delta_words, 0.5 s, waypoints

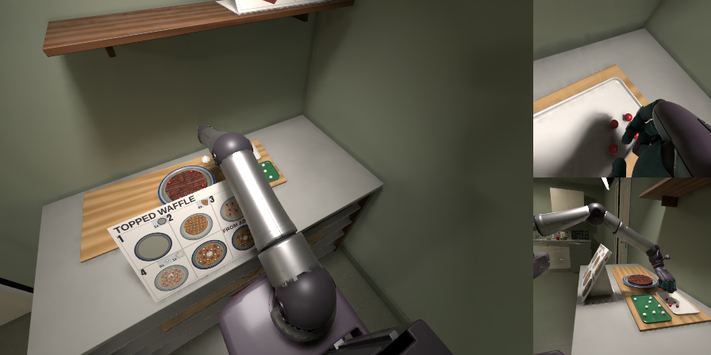R -158 750 761, 0 100 0, 71 0 70, 9, tips 18 30 106, 18 64 108, 7 44 74, -10 40 66, -21 39 60. Base. Camera 808, 0 76 65, 100 0 0

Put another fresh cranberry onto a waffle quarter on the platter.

R right 18 down 38 away 8 cw 3 open 1t500499500i500500499m500500500r500500499l499500499 B500500500
